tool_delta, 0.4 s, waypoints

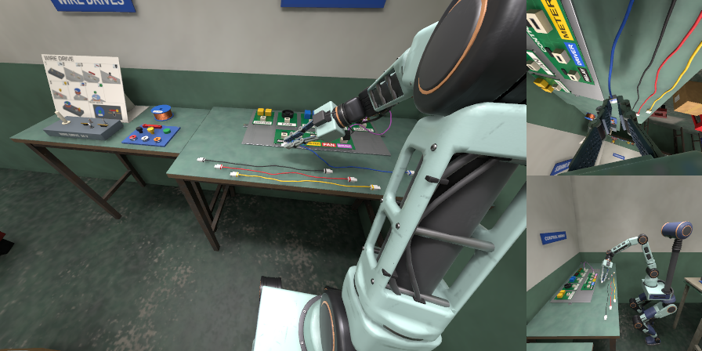R 98 379 525, -66 68 32, 3 44 -90, 15. Base. Camera 1287, 0 73 69, 100 0 0

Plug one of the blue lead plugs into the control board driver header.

R497471478514528445485 B500500500
